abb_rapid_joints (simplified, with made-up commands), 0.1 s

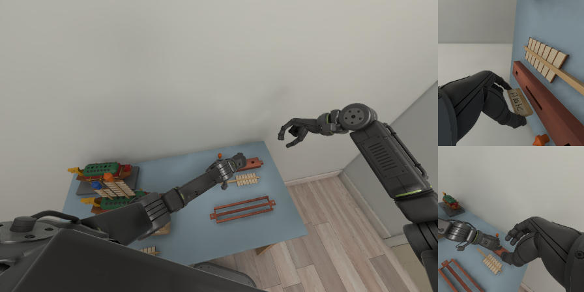R joints 47 34 -42 85 84 -69 0, 550 -100 326, -32 38 -87, 77 64 0, 22, tips 13 22 104, 20 57 106, 5 57 105, -8 33 56, -18 33 50. L joints 25 8 -44 58 -8 -21 -22, 599 58 70, 63 32 -71, -45 89 0, 38, tips 12 -3 105, 13 -72 106, 5 -37 55, -8 -34 50, -17 -34 45. Torso joints 926. Base. Head 15 52. Camera 127 18 789, 59 15 -79, 25 -97 0
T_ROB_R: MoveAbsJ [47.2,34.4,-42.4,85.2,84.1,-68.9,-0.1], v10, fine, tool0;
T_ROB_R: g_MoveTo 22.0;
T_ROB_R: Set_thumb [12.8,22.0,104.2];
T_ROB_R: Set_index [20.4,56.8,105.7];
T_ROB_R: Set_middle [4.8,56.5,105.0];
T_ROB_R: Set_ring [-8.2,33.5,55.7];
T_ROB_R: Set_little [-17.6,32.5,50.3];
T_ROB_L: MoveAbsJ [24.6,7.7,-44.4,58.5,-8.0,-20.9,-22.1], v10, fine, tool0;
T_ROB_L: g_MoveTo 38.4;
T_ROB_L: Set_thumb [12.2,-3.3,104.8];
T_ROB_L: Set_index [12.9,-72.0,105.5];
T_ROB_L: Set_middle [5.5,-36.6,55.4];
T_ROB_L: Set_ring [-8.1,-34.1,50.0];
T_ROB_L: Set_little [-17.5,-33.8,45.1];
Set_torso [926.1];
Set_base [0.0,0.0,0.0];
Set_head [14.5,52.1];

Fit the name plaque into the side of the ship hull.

T_ROB_R: g_MoveTo 21.9;
T_ROB_R: Set_thumb [12.6,22.2,104.2];
T_ROB_R: Set_index [20.3,57.5,105.7];
T_ROB_R: Set_ring [-8.3,33.4,55.6];
T_ROB_R: Set_little [-17.8,33.0,49.8];
T_ROB_L: MoveAbsJ [24.5,7.8,-44.4,58.8,-8.0,-21.1,-22.1], v20, fine, tool0;
T_ROB_L: g_MoveTo 23.3;
T_ROB_L: Set_thumb [12.7,-17.5,104.7];
T_ROB_L: Set_index [13.7,-57.7,104.4];
T_ROB_L: Set_middle [5.5,-37.6,52.6];
T_ROB_L: Set_ring [-8.1,-34.9,47.3];
T_ROB_L: Set_little [-17.8,-34.5,43.5];
Set_base [0.0,-0.1,0.0];
